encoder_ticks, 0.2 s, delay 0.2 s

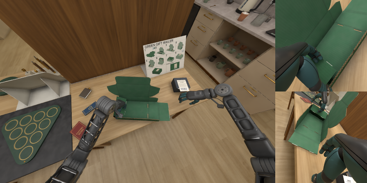R joints 20 56 -18 90 97 -79 -69, 493 -352 885, 1 8 -100, 22 97 8, 60, tips 15 9 124, 21 84 125, 4 85 125, -12 85 121. L joints 11 14 -24 120 17 -103 7, 424 120 870, -27 13 -96, -87 40 29, 78, tips 15 0 124, 24 -93 125, 6 -93 125, -10 -41 66. Torso joints 357. Base. Head 0 60. Camera 227 0 1505, 50 0 -87, 0 -100 0
2271,2681,1839,3074,3147,1155,1261,60,15,9,124,21,84,125,4,85,125,-12,85,121,2168,2210,1771,3414,2245,879,2132,78,15,0,124,24,-93,125,6,-93,125,-10,-41,66,357,0,0,2048,2048,2731

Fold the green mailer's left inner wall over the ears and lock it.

2271,2681,1839,3074,3147,1155,1261,60,15,9,124,21,84,125,4,84,125,-12,84,121,2196,2257,1780,3390,2371,902,1958,79,15,0,124,24,-94,125,6,-94,125,-10,-41,65,357,0,0,2048,2047,2731
